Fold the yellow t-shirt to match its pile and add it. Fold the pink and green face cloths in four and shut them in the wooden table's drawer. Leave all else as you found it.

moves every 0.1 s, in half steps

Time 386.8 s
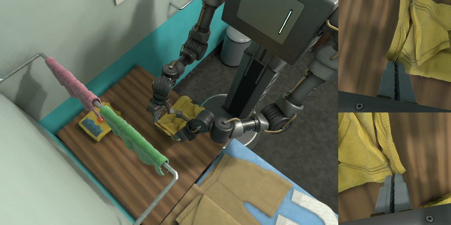C563 R481758371478592468437462432003e532721454 L506758348447585501563538568004e608714350

R540502545491500508500 L539502546492500510500
R541502546491500508500 L539502546492502510500
R537506544493500507500 L537506544494502508500
R536510543493500507500 L536508543492500510500
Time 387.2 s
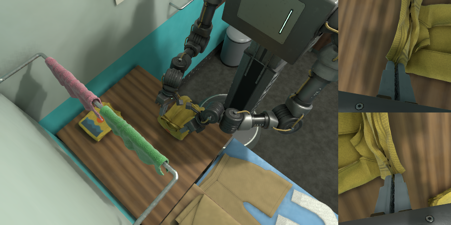C563 R489759380473589463440454435003e536724470 L514758357442581497560546565004e621718351

R537510544490500509500 L536510546491500511500
R540510547487500512500e462490604 L541512549489502512500
R543512550487498512500e448480601 L543512553488502514500
R544516549487498509500e446474586 L543516550488500514500
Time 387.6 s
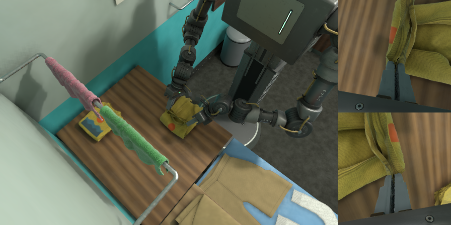C563 R498761390466583456444444439003e529722491 L522761368435576491557555561004e632719347

R540520547488500511500e463476566 L540518545488500514500
R537520544487500512500 L537518542488500514500
R534520544488500511500 L535518539488500511500
R533518540488502511500 L533518537488498511500
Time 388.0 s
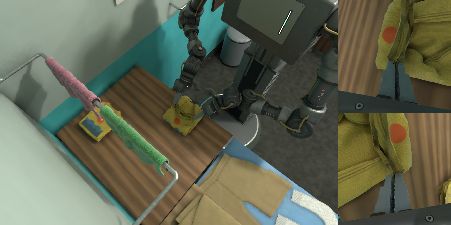C563 R506765399460576448449435444003e526718503 L531765377429569486552565555003e636719348

R531520537490502509500 L531518537488498511500
R528520534491500511500 L529520533490498509500
R525520531491500511500 L527520530490498509500
R525520528490500509500 L525518528490500509500
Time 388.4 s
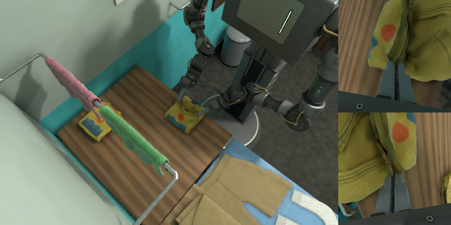C563 R512770407455569443454427449003e533718510 L537769384424562480546573550003e639722357

R524518527488500511500 L523518528490500509500
R523518525490500509500 L521518527490500509500
R521516524491500508500 L520516525490500509500
R519516521493500507500 L519516521491500508500
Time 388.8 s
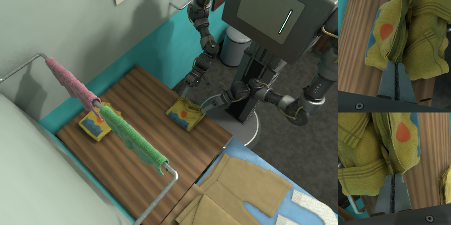C563 R517773412450561438459421455003e539717515 L542772390420555476541580544003e642724364

R517516519493500507500 L517516519493500507500e503504521
R516514518493500507500 L516514518494500505500
R515512516493500507500 L513514518494500505500
R511512515494502505500 L512512513494500505500
